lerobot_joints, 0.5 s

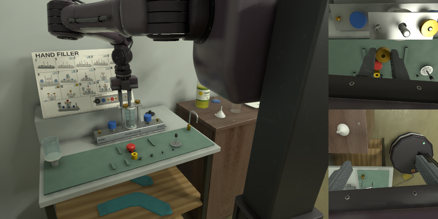R joints 153 58 -147 115 -78 26 -151, 420 -332 362, -1 0 -100, -96 -26 1, 110. L joints 87 49 -99 89 -78 -2 134, 509 267 179, 0 0 -100, 6 -100 0, 25. Torso joints 840. Camera -404 382 531, 88 -28 -39, -31 -95 1
{"right_j1.pos": 152.6, "right_j2.pos": 57.6, "right_j3.pos": -147.1, "right_j4.pos": 115.0, "right_j5.pos": -78.2, "right_j6.pos": 26.3, "right_j7.pos": -150.8, "right_grip.pos": 100, "left_j1.pos": 86.6, "left_j2.pos": 48.8, "left_j3.pos": -99.5, "left_j4.pos": 89.4, "left_j5.pos": -77.6, "left_j6.pos": -2.2, "left_j7.pos": 134.0, "left_grip.pos": 23, "t1.pos": 840.1}

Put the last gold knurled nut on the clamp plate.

{"right_j1.pos": 152.2, "right_j2.pos": 57.8, "right_j3.pos": -147.3, "right_j4.pos": 115.2, "right_j5.pos": -77.8, "right_j6.pos": 25.8, "right_j7.pos": -150.7, "right_grip.pos": 100, "left_j1.pos": 93.2, "left_j2.pos": 45.3, "left_j3.pos": -106.6, "left_j4.pos": 83.3, "left_j5.pos": -75.9, "left_j6.pos": 3.9, "left_j7.pos": 152.2, "left_grip.pos": 17, "t1.pos": 844.1}
